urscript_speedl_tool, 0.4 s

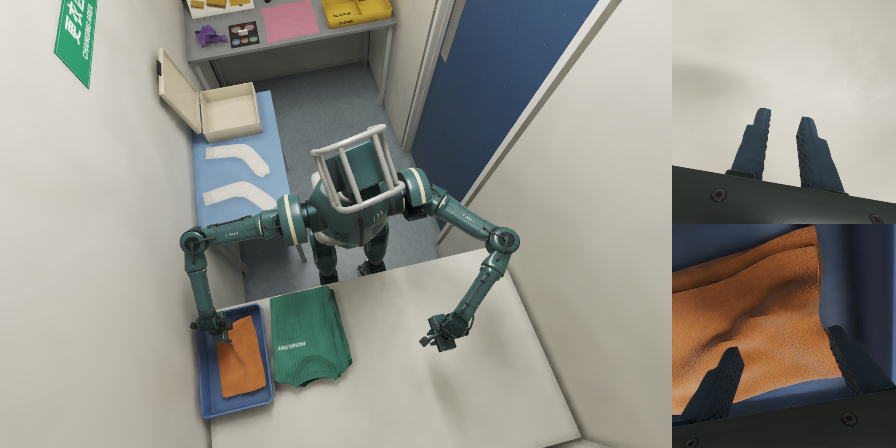R -486 1418 142, 0 100 -3, -22 3 98, 72. L 303 1266 98, -12 99 -11, -21 8 97, 24. Base. Camera 1505, -3 92 40, 100 3 0

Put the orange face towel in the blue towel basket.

speedl(in_tool([-0.025, -0.026, -0.119, 0.02, 0.00, 0.00]), a=5) # right
rq_move(88) # right
speedl(in_tool([0.000, 0.000, 0.000, 0.00, 0.00, 0.00]), a=5) # left
rq_move(200) # left
set_base([0.000, 0.000, 0.000])
